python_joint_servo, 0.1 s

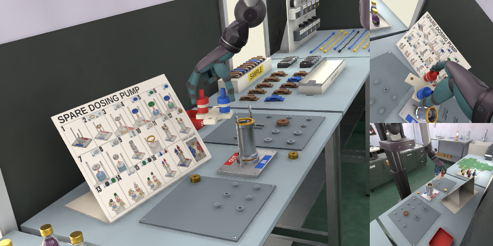R joints -18 54 -6 114 -7 -26 11, 518 118 1041, 0 0 -100, 98 21 0, 85, tips 15 -3 125, 24 96 126, 6 97 125, -10 43 56, -22 42 51. Torso joints 972. Base. Camera -12 1119 1369, 50 -80 -32, -86 -49 -13
arm.servo_j([-0.316, 0.951, -0.111, 1.988, -0.126, -0.447, 0.201])
arm.gripper.move(0.085)
arm.move_thumb(0.015, -0.003, 0.125)
arm.move_index(0.024, 0.096, 0.126)
arm.move_middle(0.006, 0.097, 0.125)
arm.move_ring(-0.010, 0.043, 0.056)
arm.move_little(-0.022, 0.042, 0.051)
torso.move(0.972)
base.move(0.000, 0.000, 0.000)

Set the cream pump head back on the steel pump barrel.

arm.servo_j([-0.198, 0.933, -0.141, 2.088, -0.142, -0.528, 0.224])
arm.gripper.move(0.070)
arm.move_thumb(0.015, 0.016, 0.127)
arm.move_index(0.023, 0.086, 0.127)
arm.move_middle(0.007, 0.087, 0.125)
arm.move_ring(-0.010, 0.042, 0.056)
arm.move_little(-0.021, 0.041, 0.051)
